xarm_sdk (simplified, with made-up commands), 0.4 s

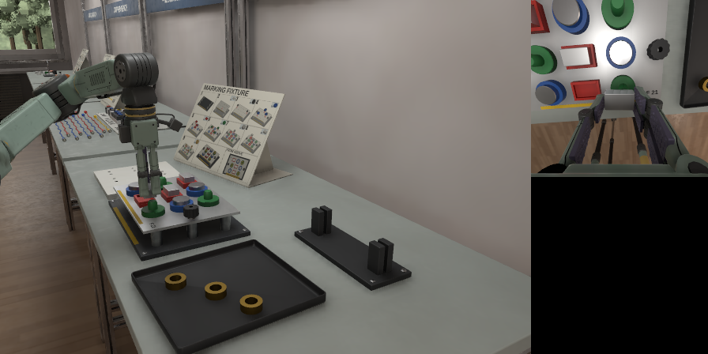R 559 -125 986, 0 -1 -100, -26 -97 0, 45. Base. Camera 179 -1015 1305, 59 74 -31, 78 -63 0
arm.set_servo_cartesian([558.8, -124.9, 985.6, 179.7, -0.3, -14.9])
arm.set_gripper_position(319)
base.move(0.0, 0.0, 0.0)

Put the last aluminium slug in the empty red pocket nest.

arm.set_servo_cartesian([576.2, -60.3, 968.7, 179.8, -0.2, -10.7])
arm.set_gripper_position(242)
base.move(0.1, -0.2, 0.0)
